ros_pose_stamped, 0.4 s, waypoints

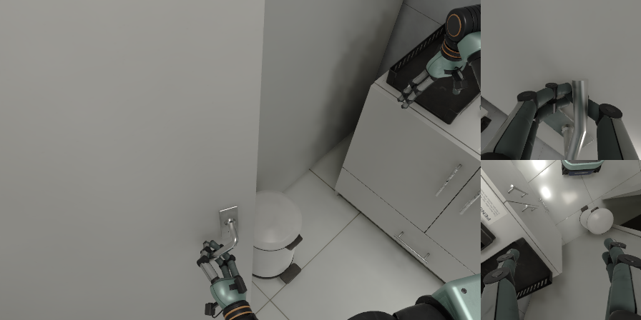R 655 -235 1044, 0 0 -100, 0 100 0, 126, tips 0 -75 146, 12 74 147, -12 74 147. L 424 392 951, 99 13 -7, -4 67 74, 0, tips 0 15 143, 12 7 139, -12 7 139. Camera 35 413 1931, 52 -12 -84, -24 -97 -1
right_pose: {position: {x: 0.6546, y: -0.2353, z: 1.0439}, orientation: {x: 0.000, y: -1.000, z: 0.002, w: 0.000}}
right_gripper: {position: 0.1261}
right_thumb: {thumb_x: 0.0000, thumb_y: -0.0749, thumb_z: 0.1456}
right_index: {index_x: 0.0115, index_y: 0.0736, index_z: 0.1467}
right_middle: {middle_x: -0.0115, middle_y: 0.0736, middle_z: 0.1467}
left_pose: {position: {x: 0.4240, y: 0.3915, z: 0.9509}, orientation: {x: 0.251, y: 0.686, z: 0.318, w: 0.605}}
left_gripper: {position: 0.0000}
left_thumb: {thumb_x: 0.0000, thumb_y: 0.0146, thumb_z: 0.1429}
left_index: {index_x: 0.0115, index_y: 0.0070, index_z: 0.1392}
left_middle: {middle_x: -0.0115, middle_y: 0.0070, middle_z: 0.1392}

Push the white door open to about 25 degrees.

right_pose: {position: {x: 0.6561, y: -0.2381, z: 1.0421}, orientation: {x: 0.000, y: -1.000, z: 0.001, w: 0.001}}
left_pose: {position: {x: 0.4223, y: 0.3936, z: 0.9489}, orientation: {x: 0.269, y: 0.678, z: 0.351, w: 0.588}}
left_gripper: {position: 0.0132}
left_thumb: {thumb_x: 0.0000, thumb_y: 0.0253, thumb_z: 0.1447}
left_index: {index_x: 0.0115, index_y: -0.0229, index_z: 0.1466}
left_middle: {middle_x: -0.0115, middle_y: -0.0229, middle_z: 0.1466}
